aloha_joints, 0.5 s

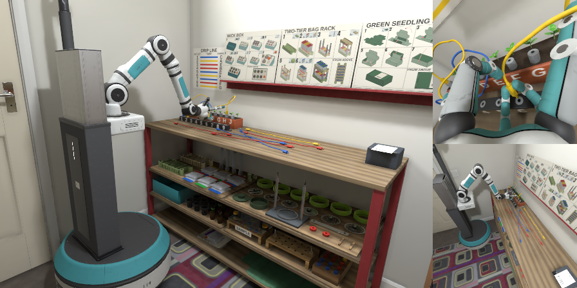R joints 9 39 118 155 58 3, 743 -10 869, 96 20 -20, -17 -15 -97, 25, tips 0 -18 133, 112 -37 129, 12 17 133, -11 19 134, -113 -36 129. Torso joints 563. Base. Camera -622 -1312 1173, 71 65 -27, 68 -74 2
[0.159, 0.689, 2.064, 2.714, 1.019, 0.056, 0.16, 0.000, -0.018, 0.133, 0.112, -0.037, 0.129, 0.012, 0.017, 0.133, -0.011, 0.019, 0.134, -0.113, -0.036, 0.129, 0.563, 0.000, 0.000, 0.000]

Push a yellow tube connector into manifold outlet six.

[0.160, 0.651, 2.047, 2.649, 0.880, 0.122, 0.06, 0.000, -0.018, 0.133, 0.113, -0.037, 0.129, -0.004, 0.012, 0.124, 0.003, 0.013, 0.126, -0.113, -0.036, 0.129, 0.563, 0.000, 0.000, 0.000]
